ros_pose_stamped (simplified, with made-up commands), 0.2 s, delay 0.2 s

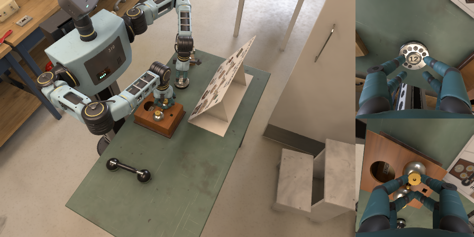R 361 73 972, 0 0 -100, 80 61 0, 17, tips 19 -17 129, 19 16 130, -19 4 126, -19 -5 126. L 292 278 930, -10 -8 -99, 58 -81 1, 34, tips 18 25 131, 19 -25 131, -19 -25 131, -19 25 131. Base. Camera 877 -399 1953, -36 39 -85, 78 62 -5
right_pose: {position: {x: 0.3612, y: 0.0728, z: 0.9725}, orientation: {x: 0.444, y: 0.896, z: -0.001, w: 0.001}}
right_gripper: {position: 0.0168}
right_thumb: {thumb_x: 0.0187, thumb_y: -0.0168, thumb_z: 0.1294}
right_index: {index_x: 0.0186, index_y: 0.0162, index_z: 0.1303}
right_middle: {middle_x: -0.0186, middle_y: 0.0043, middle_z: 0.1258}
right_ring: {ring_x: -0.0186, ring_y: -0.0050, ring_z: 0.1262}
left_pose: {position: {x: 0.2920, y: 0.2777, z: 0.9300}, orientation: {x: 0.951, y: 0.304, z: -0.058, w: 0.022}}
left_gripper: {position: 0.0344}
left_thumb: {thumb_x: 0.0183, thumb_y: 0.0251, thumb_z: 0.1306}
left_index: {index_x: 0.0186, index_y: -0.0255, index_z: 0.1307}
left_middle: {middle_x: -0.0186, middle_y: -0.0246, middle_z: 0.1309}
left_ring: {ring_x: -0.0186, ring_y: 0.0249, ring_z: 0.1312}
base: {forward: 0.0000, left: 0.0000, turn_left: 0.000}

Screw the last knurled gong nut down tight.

right_pose: {position: {x: 0.3427, y: 0.0705, z: 0.9729}, orientation: {x: 0.832, y: 0.555, z: -0.002, w: -0.002}}
right_gripper: {position: 0.0022}
right_thumb: {thumb_x: 0.0187, thumb_y: 0.0141, thumb_z: 0.1115}
right_index: {index_x: 0.0186, index_y: -0.0288, index_z: 0.0953}
right_middle: {middle_x: -0.0186, middle_y: -0.0267, middle_z: 0.0990}
right_ring: {ring_x: -0.0186, ring_y: 0.0279, ring_z: 0.0992}
left_pose: {position: {x: 0.2917, y: 0.2777, z: 0.9301}, orientation: {x: 0.951, y: 0.304, z: -0.057, w: 0.022}}
left_thumb: {thumb_x: 0.0182, thumb_y: 0.0250, thumb_z: 0.1307}
left_index: {index_x: 0.0186, index_y: -0.0255, index_z: 0.1306}
left_middle: {middle_x: -0.0186, middle_y: -0.0245, middle_z: 0.1306}
left_ring: {ring_x: -0.0186, ring_y: 0.0247, ring_z: 0.1313}
base: {forward: 0.0000, left: 0.0001, turn_left: 0.000}
